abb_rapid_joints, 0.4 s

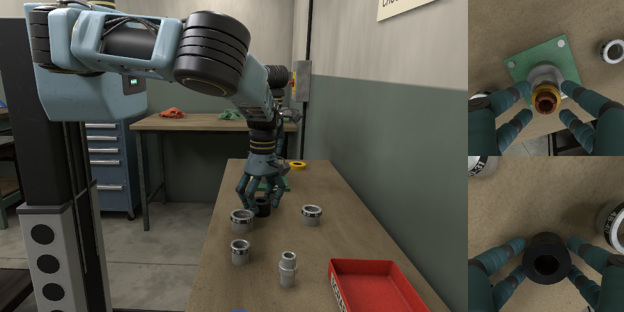R joints 86 29 -111 101 81 -68 -138, 427 -85 27, 0 0 -100, -84 -54 0, 43, tips 19 -30 130, 19 30 130, -19 30 131, -19 -29 131. L joints 83 35 -93 97 -97 84 -55, 475 113 105, -1 0 -100, -46 -89 0, 31, tips 19 23 131, 19 -24 131, -19 -24 131, -19 24 131. Torso joints 786. Base. Camera 345 -790 351, 2 96 -27, 100 -2 0
T_ROB_R: MoveAbsJ [85.9,29.2,-111.2,101.3,81.1,-68.1,-137.9], vmax, fine, tool0;
T_ROB_R: g_MoveTo 43.1;
T_ROB_R: Set_thumb [18.7,-29.6,130.3];
T_ROB_R: Set_index [18.6,29.7,130.4];
T_ROB_R: Set_middle [-18.6,29.8,130.6];
T_ROB_R: Set_ring [-18.6,-29.1,130.8];
T_ROB_L: MoveAbsJ [82.8,34.8,-92.7,97.2,-96.7,84.0,-54.6], vmax, fine, tool0;
T_ROB_L: g_MoveTo 31.0;
T_ROB_L: Set_thumb [19.0,23.5,131.4];
T_ROB_L: Set_index [18.6,-23.7,131.1];
T_ROB_L: Set_middle [-18.6,-23.6,131.1];
T_ROB_L: Set_ring [-18.6,23.6,131.0];
Set_torso [785.9];
Set_base [0.0,0.0,0.0];

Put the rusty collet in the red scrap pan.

T_ROB_R: MoveAbsJ [89.1,30.9,-108.8,104.3,83.9,-71.5,-137.3], vmax, fine, tool0;
T_ROB_R: g_MoveTo 48.4;
T_ROB_R: Set_thumb [18.6,-32.0,130.4];
T_ROB_R: Set_index [18.6,32.6,130.5];
T_ROB_R: Set_middle [-18.6,32.3,130.7];
T_ROB_R: Set_ring [-18.6,-32.0,130.9];
T_ROB_L: MoveAbsJ [82.0,34.5,-93.2,96.8,-97.5,83.0,-54.7], vmax, fine, tool0;
T_ROB_L: g_MoveTo 31.5;
T_ROB_L: Set_thumb [19.0,23.7,131.5];
T_ROB_L: Set_index [18.6,-24.1,131.2];
T_ROB_L: Set_middle [-18.6,-24.0,131.1];
T_ROB_L: Set_ring [-18.6,24.0,131.0];
Set_base [-0.2,-0.2,0.0];
